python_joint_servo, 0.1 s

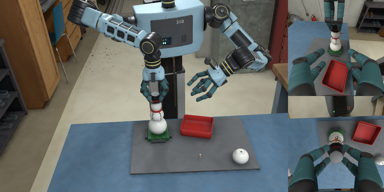R joints -46 144 51 112 -60 71 159, 428 -145 213, 0 0 -100, 19 98 0, 28, tips 18 -22 131, 19 22 131, -19 22 131, -19 -23 131. L joints 42 33 -35 108 -86 79 -133, 440 13 213, -7 -82 -57, -100 9 0, 55, tips 19 36 131, 19 -35 131, -19 -35 131, -19 35 131. Torso joints 761. Camera 1404 -281 863, -83 8 -55, 15 99 -8
right.servo_j([-0.796, 2.512, 0.892, 1.949, -1.042, 1.239, 2.779])
right.gripper.move(0.028)
right.move_thumb(0.018, -0.022, 0.131)
right.move_index(0.019, 0.022, 0.131)
right.move_middle(-0.019, 0.022, 0.131)
right.move_ring(-0.019, -0.023, 0.131)
left.servo_j([0.729, 0.581, -0.615, 1.884, -1.493, 1.381, -2.315])
left.gripper.move(0.055)
left.move_thumb(0.019, 0.036, 0.131)
left.move_index(0.019, -0.035, 0.131)
left.move_middle(-0.019, -0.035, 0.131)
left.move_ring(-0.019, 0.035, 0.131)
torso.move(0.761)

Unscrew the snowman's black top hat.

right.servo_j([-0.797, 2.513, 0.894, 1.947, -1.041, 1.239, 2.777])
right.gripper.move(0.018)
right.move_thumb(0.018, -0.017, 0.131)
right.move_index(0.019, 0.014, 0.131)
right.move_middle(-0.019, 0.014, 0.131)
right.move_ring(-0.019, -0.015, 0.131)
